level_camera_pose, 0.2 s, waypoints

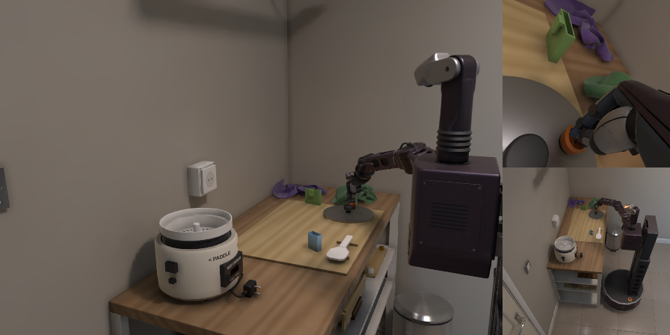R 393 533 1676, -2 100 1, -23 -2 97, 0, tips 12 40 103, 20 38 104, 4 37 103, -9 36 48, -18 35 43. Base. Camera 588, -1 22 97, 100 3 0
R598633669498600501477498597000t500500500i500500500m500500500r500500500l500500500 B500500500

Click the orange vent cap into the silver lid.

R599636668500600500477500597000t502513494i497495498m501496497
